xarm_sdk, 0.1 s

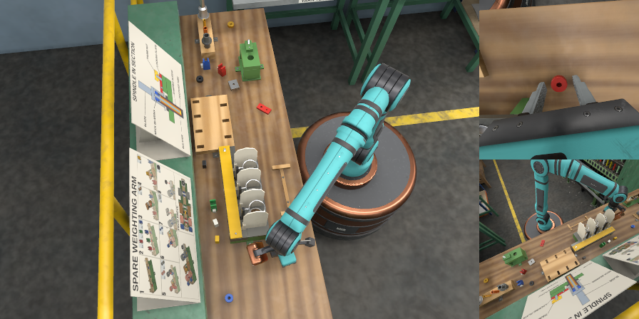R 665 251 842, -10 3 -99, 24 97 0, 52. Camera 975 458 2227, -24 -38 -89, -85 53 0
arm.set_servo_cartesian([665.1, 251.2, 841.9, 179.9, -5.9, 166.0])
arm.set_gripper_position(398)

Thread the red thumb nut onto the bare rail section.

arm.set_servo_cartesian([664.7, 251.3, 836.5, 179.9, -5.8, 166.0])
